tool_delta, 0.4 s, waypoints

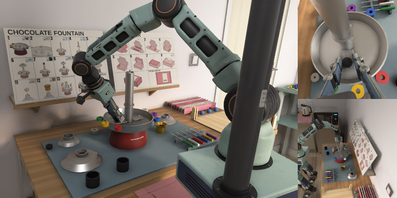R -115 376 961, 39 83 40, 72 0 -70, 30. Base. Camera 1358, 1 29 96, 100 -5 0

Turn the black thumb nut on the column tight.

R486495491499500500499 B500500500
